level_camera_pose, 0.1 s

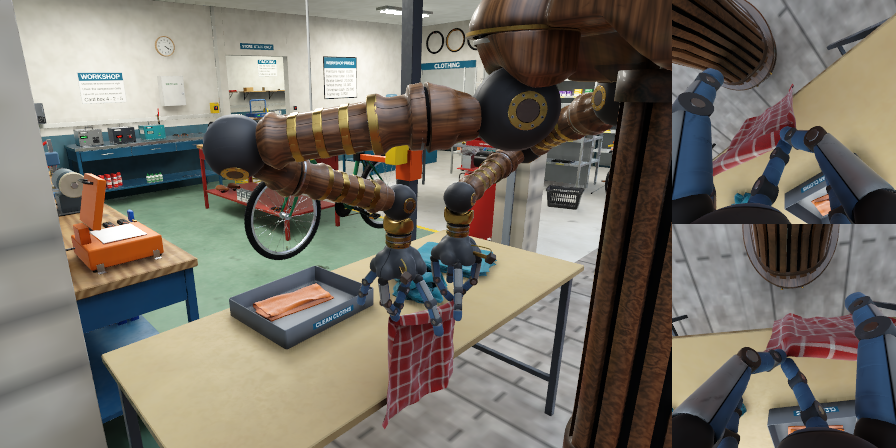R 315 569 1150, -1 100 0, -99 -1 15, 0, tips 0 -9 178, 116 0 177, -2 9 179, -116 0 177. L 136 538 993, 0 100 0, -69 0 -72, 0, tips 0 5 178, 116 0 177, -11 -4 181, -115 0 177. Base. Camera 789, -1 29 96, 100 3 0
R579642537499600500401499515000t500500500i500500500m500500500r500500500 L534635498500600500431500428000t500500500i500500500m500500500r500500500 B500500500

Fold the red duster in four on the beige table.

R577642540t500528478m501459465 L532635501500600500431500428000t500472478m510547462
